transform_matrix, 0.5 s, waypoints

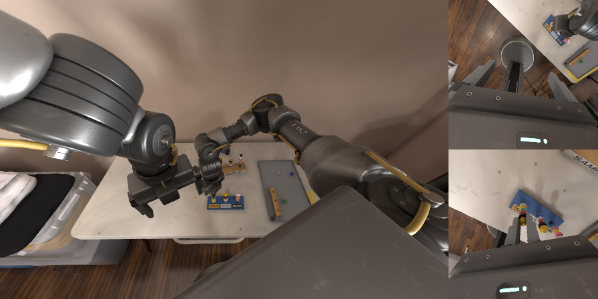R 442 -150 129, 0 0 -100, 32 -95 0, 14. L 317 -10 430, 0 0 -100, 0 -100 0, 110. Base. Camera 121 -38 781, 60 -32 -73, -47 -88 0
right matrix: 0.947 0.321 0.005 0.442 0.321 -0.947 0.001 -0.150 0.005 0.001 -1.000 0.129; gripper: 0.014
left matrix: 1.000 0.001 0.000 0.317 0.001 -1.000 -0.001 -0.010 0.000 0.001 -1.000 0.430; gripper: 0.110
base: 0.000 0.000 0.000

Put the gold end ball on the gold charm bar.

right matrix: 0.687 -0.727 -0.001 0.442 -0.727 -0.687 0.001 -0.150 -0.001 0.000 -1.000 0.130; gripper: 0.000
left matrix: 1.000 0.000 0.000 0.317 0.000 -1.000 0.000 -0.010 0.000 0.000 -1.000 0.430
